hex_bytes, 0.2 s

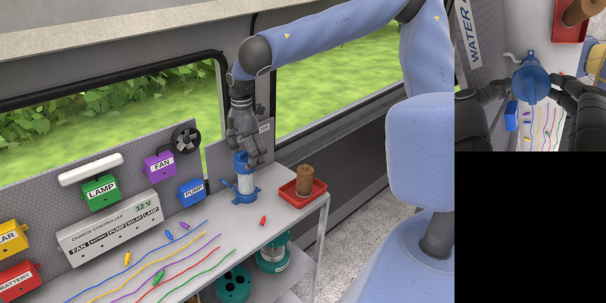R 16 516 764, 0 100 0, 56 0 -83, 63, tips 0 -43 172, 15 43 173, -15 42 173. Camera 676, -4 54 84, 100 7 0

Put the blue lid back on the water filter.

80E8008027EE80ACBFAE4800800800800800800800800800
